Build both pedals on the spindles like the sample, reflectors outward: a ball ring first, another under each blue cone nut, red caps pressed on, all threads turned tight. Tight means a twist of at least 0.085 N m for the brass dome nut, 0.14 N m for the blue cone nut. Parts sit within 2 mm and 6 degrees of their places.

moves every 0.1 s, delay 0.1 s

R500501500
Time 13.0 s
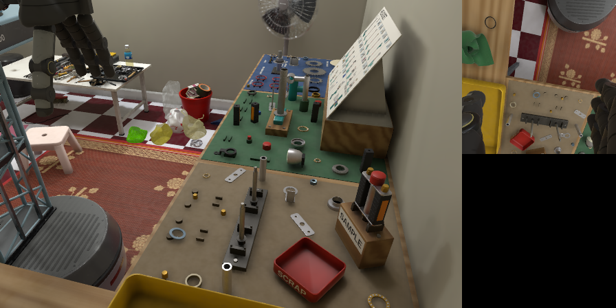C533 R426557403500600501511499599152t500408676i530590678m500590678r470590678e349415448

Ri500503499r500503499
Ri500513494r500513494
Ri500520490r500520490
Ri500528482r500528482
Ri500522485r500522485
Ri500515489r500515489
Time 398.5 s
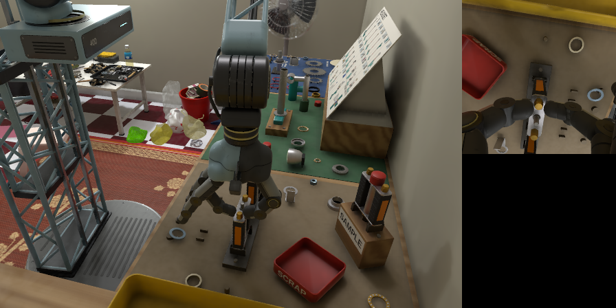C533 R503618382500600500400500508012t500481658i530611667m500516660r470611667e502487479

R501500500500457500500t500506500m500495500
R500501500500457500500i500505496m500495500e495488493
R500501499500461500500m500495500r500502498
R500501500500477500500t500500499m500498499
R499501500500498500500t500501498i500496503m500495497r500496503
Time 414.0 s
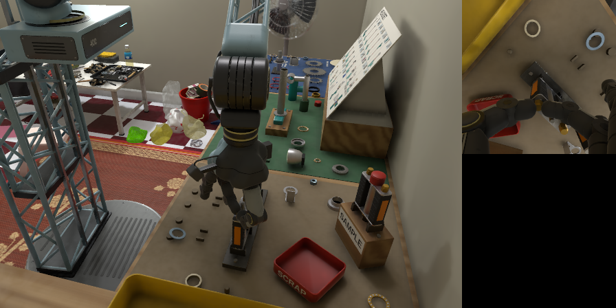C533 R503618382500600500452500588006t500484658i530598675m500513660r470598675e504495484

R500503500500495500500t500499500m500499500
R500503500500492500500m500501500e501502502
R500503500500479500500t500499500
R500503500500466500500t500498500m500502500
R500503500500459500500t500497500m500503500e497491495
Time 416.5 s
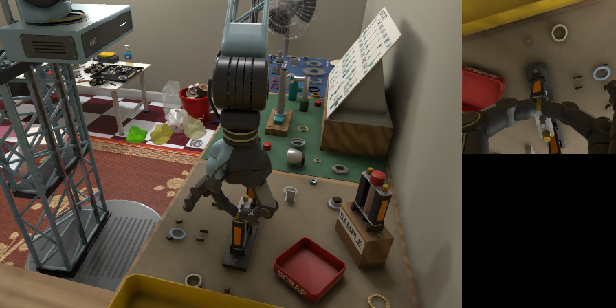C533 R503618382500600500420500560005t500484657i530602673m500513660r470601673e503492482

R501503501500537500500i500496502r500495502
R501503500500522500500i500496502e502506504
hold
hold
hold
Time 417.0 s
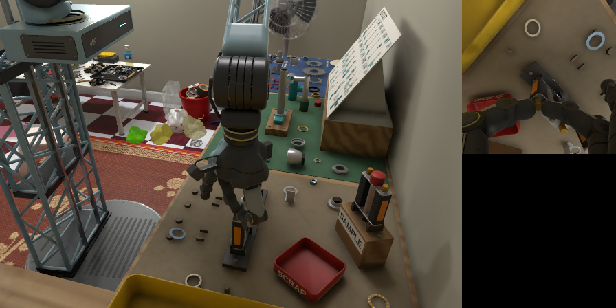C533 R503618382500600500452500588006t500484658i530596676m500513660r470595676e504496484

Rt500511493i500499500m500482489
Rt500503499i500500499m500495498
Rt500499500i500501500m500500501
Rm500501500
Rt500498500
Rt500498500m500502500
Rt500497500m500503500
Rt500495500m500505500
R499497501t500497500
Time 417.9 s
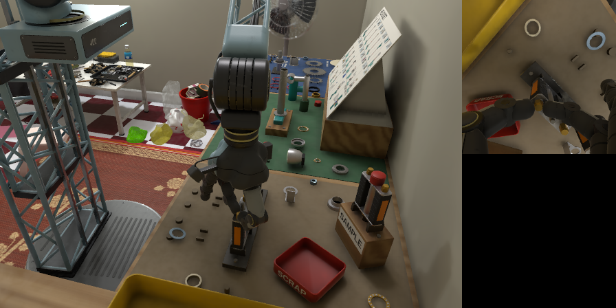C533 R503619382500600500452500588010t500482658i530597676m500515660r470595676e505496484

R499487504i500505497m500502500r500506497
R498479513500499500500t500499500i500514492m500502500r500517491
R496480533500496500500t500496500i500516490m500504500r500520489e495476532
R494487553500493500500i500516489r500519488e494476548
R492498566500492500500i500514490r500514490e493481557
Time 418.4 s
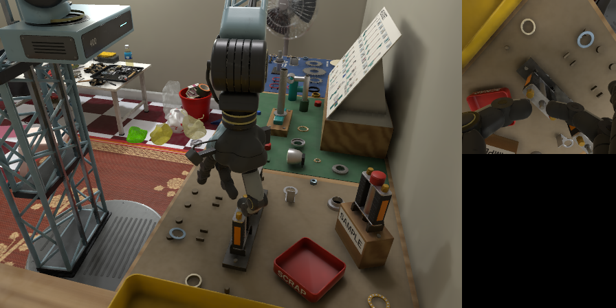C533 R502612388501600500450500586019t500478657i530608670m500520660r470609669e503489491

R490506570500492501500i500512491r500509492e490482557
R490510570501492501500r500506495e488485556
R491509570501492501500i500503497e486488556
R491509571500492501500e482487557
R492510571500492500500i500501499e479487556
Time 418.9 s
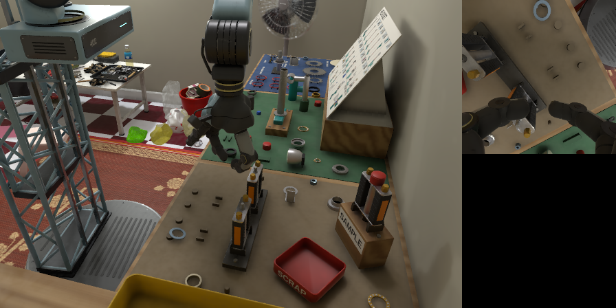C533 R498613420501600500439501579024t500475657i530623658m500523660r470624658e498480521

R493510570501491500500i500504496e476489555
R495510570501491501500e473490554
R497510571501491501500i500504496e470490553
R498509571500492500500e466490553
R500510571501492500500i500504496e465491549
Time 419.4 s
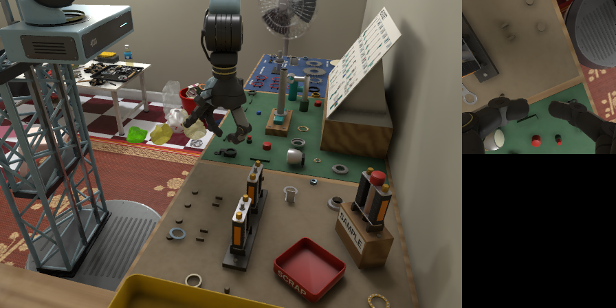C533 R494618462500600499426501567025t500475658i530622659m500523660r470625657e485475550

R501510571501491500500e463492546
R504510570501491500500e462493542
R504510570500491501500e460494540
R506510570500491500500e460495537
R509509571501491500500e461497534
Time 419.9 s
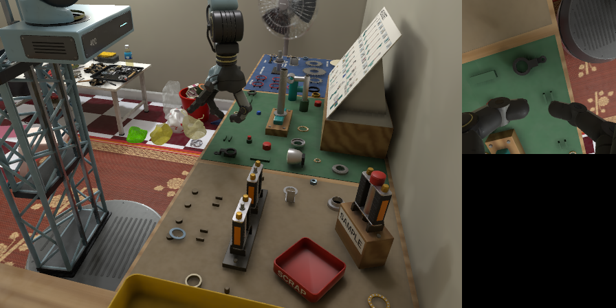C533 R495622499500600499416500555025t500475658i530622659m500523660r470625657e465472575

R510509570501491500500e463499530
R510510570501491500500e465501527
R510510570501492500500e467503525
R509512567500492500500e471506522
R509516561500492500500e477511519
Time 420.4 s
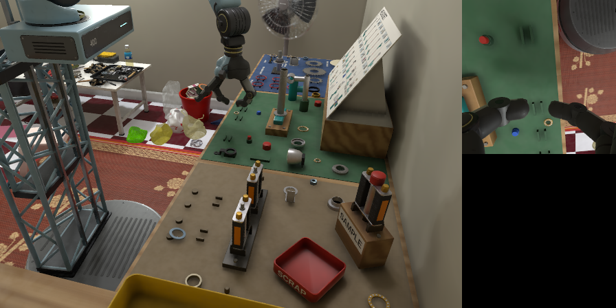C533 R500627536500600500409500541025t500475658i530622659m500523660r470625657e445473592

R507521551501493500500e485516516
R505523531501496499500e495517510
R502520514501498499500e501512505
R501511503
hold
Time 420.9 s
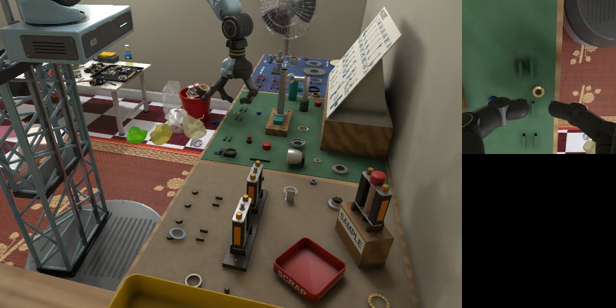C533 R503637558500600499405500531025t500475658i530622659m500523660r470625657e438481599

R500501499
hold
hold
R499513499
R498525499
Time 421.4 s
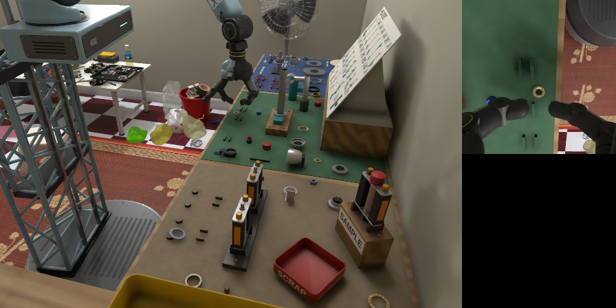C533 R503638558500600500405500531025t500475658i530622659m500523660r470625657e439482599

R499527499e508519502
R500520499e505515502
R499511499e503508501
hold
R500502500
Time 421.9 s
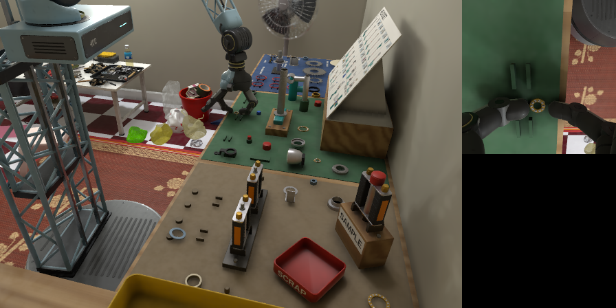C533 R503647558500600500405500531024t500475657i530622659m500523660r470625657e443489600

hold
Rt500501501i500503497m500499501
Rt500505501m500496501
hold
Rm500495500
Rt500503500m500495500
Rt500503500m500495500
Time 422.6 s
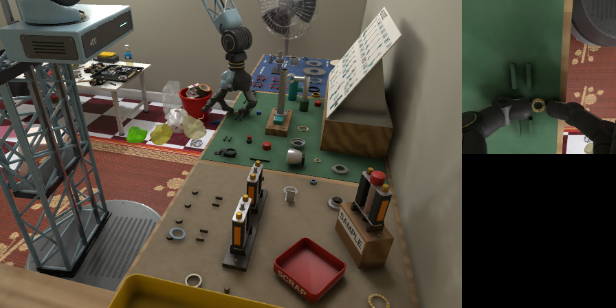C533 R503647558500600500405500531016t500479658i530621660m500519660r470625657e443489600

Rt500499500m500500501
Rt500500499i500502498m500498499r500499501
Rt500501499i500498502m500496498r500494505
Ri500495504r500491507
Rt500503499i500494505m500496498r500492507
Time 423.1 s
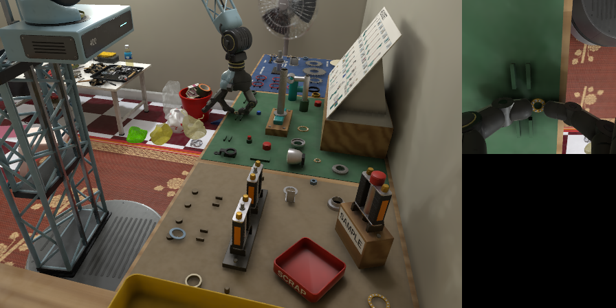C533 R503647558500600500405500531014t500479657i530620661m500516659r470623659e443489600

Ri500494504m500496499r500492506
Ri500495504r500492506
R500501499
R500493497i500495503r500494504
R501483492i500498501
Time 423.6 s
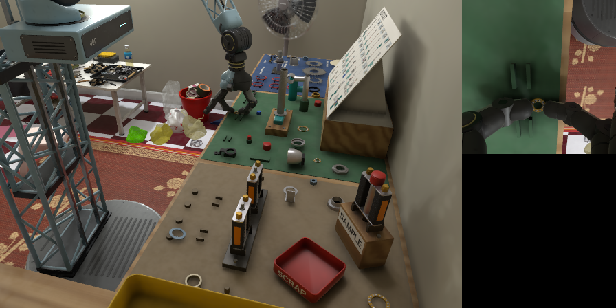C533 R503647558500600500405500531013t500479657i530612667m500516659r470610669e443489600

R502475480e502480491
R503474465e508480487
R504479451500499500500t500503499m500495498r500498501e518483482
R505483441e527487477
R505485436e531491474
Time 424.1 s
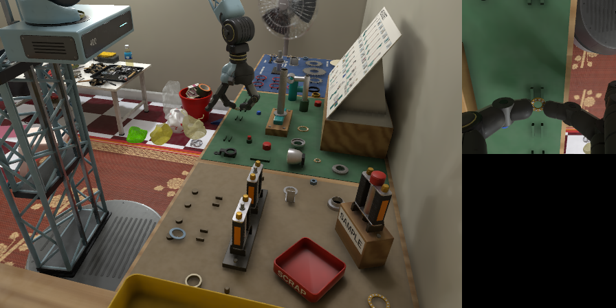C533 R504635541501600500405501530013t500480658i530605672m500516660r470606671e446480594

R505486436500499501500r500498501e532493472
R505487435e532495471
R505487436500499500500e531495470
R505486435r500498501e531496468
R505486436499499500500e530496466
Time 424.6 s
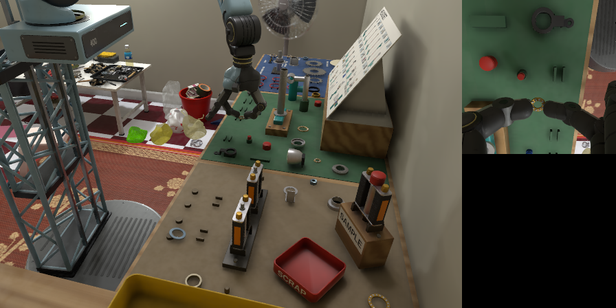C533 R507628511500600500404500529013t500480658i530605672m500516660r470604672e464477579

R506487435499499500500e530497463
R506487435r500498501e529498462
R505486436500499500500e528499460
R505486436e526499459
R505487436e525500458
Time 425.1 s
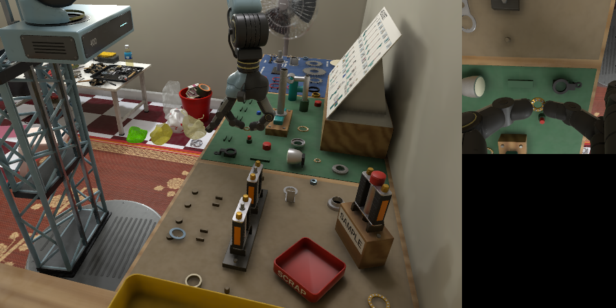C533 R510619474500600501404500527013t500480658i530605672m500516660r470601673e480476559

R506486436499499500500e523500456
R505486436e521500455
R505487436e519502455
R504490440e517504456
R504493448500499500500e514505461
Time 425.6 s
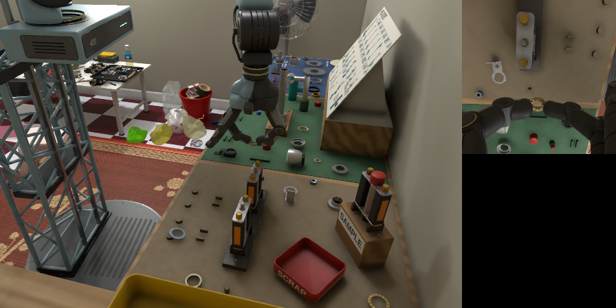C533 R512611440500600500403500526013t500480658i530605672m500516660r470601674e492477535

R503500463e511506471
R502506477e508508482
R501506490
hold
R500501500499500499500
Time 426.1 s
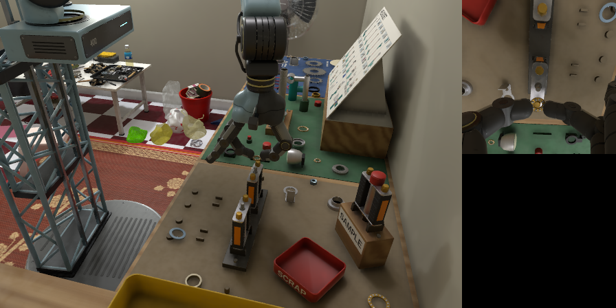C533 R514612425500600501403500525013t500480658i530605672m500516660r470601674e498481521

hold
hold
R498504494
R496506489
R496509490
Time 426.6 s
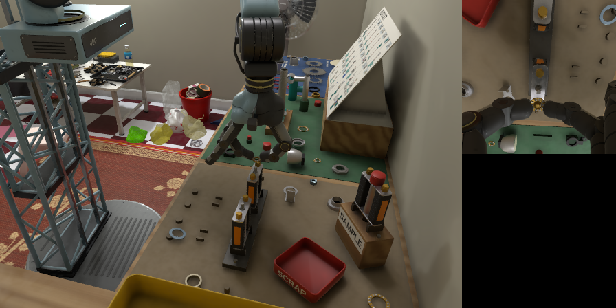C533 R513613424501600500403501525013t500480658i530605672m500516660r470601674e498481520

R499509495
R500508499
R500507500
R500507500
R500507500
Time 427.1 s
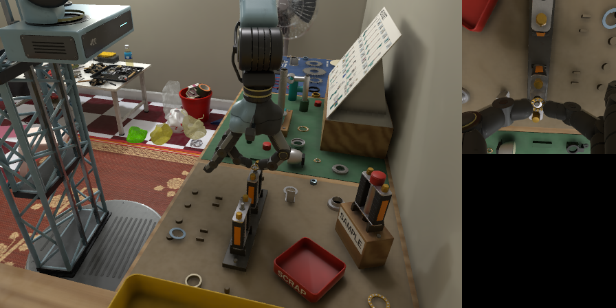C533 R512616422501600500403501525013t500480658i530605672m500516660r470601674e499483517

R500507500
R500507500
hold
hold
hold
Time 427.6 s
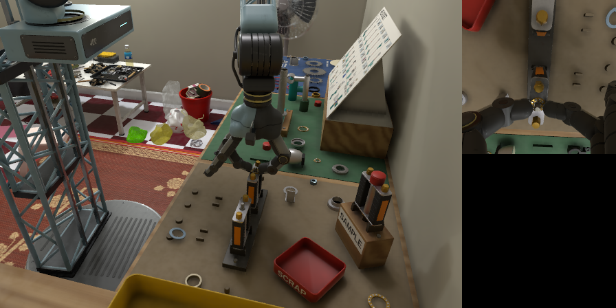C533 R513619422501600500403501525013t500480658i530605672m500516660r470601674e500484516

Rt500502499i500503498m500498499
Rt500501500i500501500m500500501
Rt500499500m500501500
hold
Rt500498500i500499500m500502500
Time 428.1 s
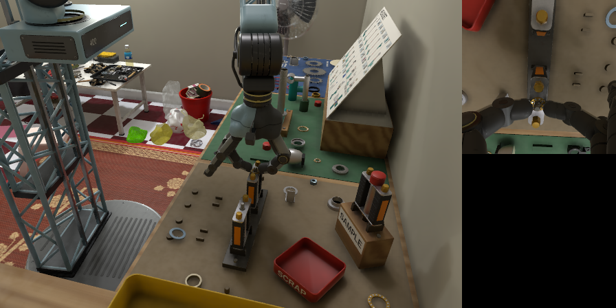C533 R513619422501600500403501525013t500479658i530605672m500516660r470601674e500484516

Rt500498500i500503498m500503500r500504498
Rt500499500i500511492m500503500r500514492
Ri500515489r500516489
Rt500499500i500513490m500503500r500516488
Rt500498500i500510492m500503500r500510492
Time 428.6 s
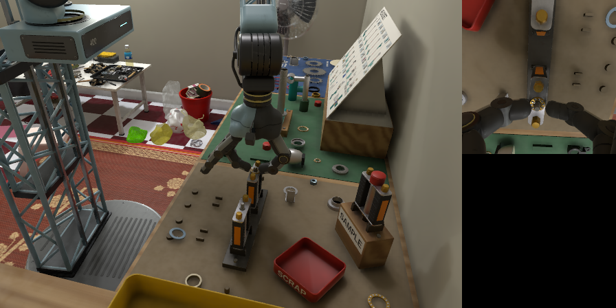C533 R512619422501600500403501525018t500478658i530614666m500519660r470613666e500484516

R500494500r500510491e498497504
R501483500500498501500i500504497r500508493e496492506
R505474503500490501500t500501500i500502498m500499500r500505496e492482508
R511469506500477500500t500501500r500505496e489475508
R517477510500465500500e490478507
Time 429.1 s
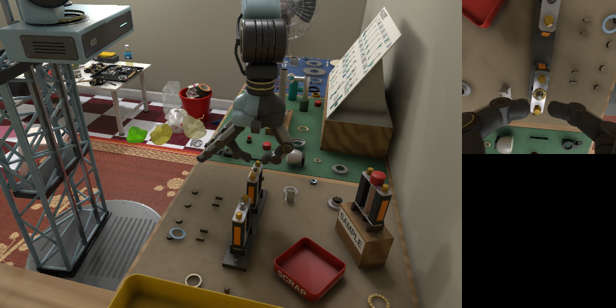C533 R513612422500600500402500519022t500476658i530625657m500522660r470622660e498481518

R522493513500456500500i500504497e494487504
R524507514500452500500i500503497e497494500
R525511514500450500500i500503497e499496497
R524511513500450500500e499496496
R525511514500450500500e499496495
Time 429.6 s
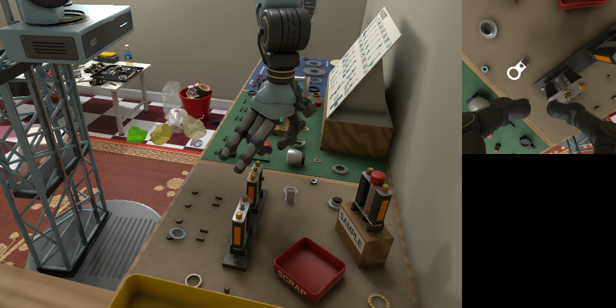C533 R526609429500600500423500436020t500477658i530624657m500521660r470623658e496475520

R525512514500451500500e500497494
R524512515500451500500e500497494
R524512514500451500500e501498493
R524512514501450500500e501498491
R524511514501450499500e501498490
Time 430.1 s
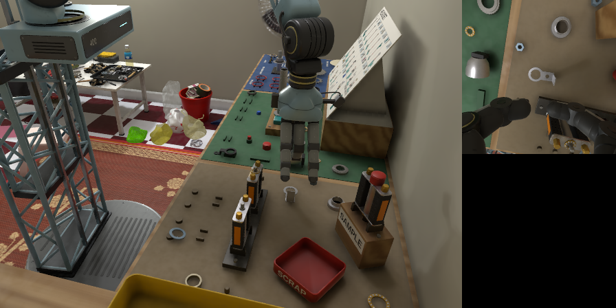C533 R539615437499600500504500400020t500477658i530624657m500521660r470623658e496474517

R524512514500451499500e501499490
R524512514500451499500e501500490
R525514514500450500500e503503488
R522521513500454500500e505508487
R519531511500462499500e508515487
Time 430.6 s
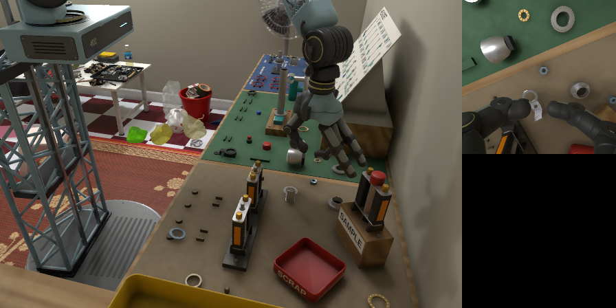C533 R552622444499600500582500443020t500477658i530624657m500521660r470623658e497475511

R513535508500473499500
R507530503500486499500
R502521501
hold
R499503501500500500500
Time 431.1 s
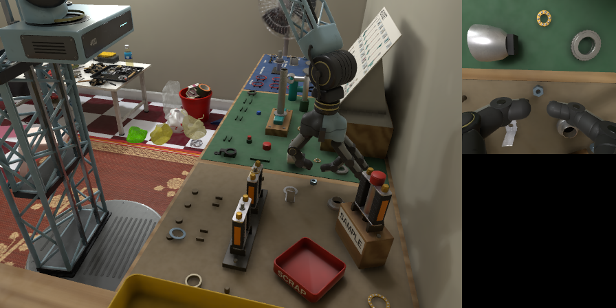C533 R557636447500600500596500473020t500477658i530624657m500521660r470623658e501484506

hold
hold
R500513500
R500524500
R500527500
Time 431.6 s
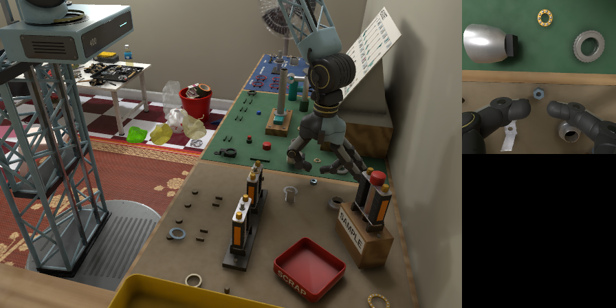C533 R556639447500600500596500473020t500477658i530624657m500521660r470623658e502485506

R500520500e504513498
R500511500e502507500
R500504500e500501500
Re499497500
Rt500502500m500498500
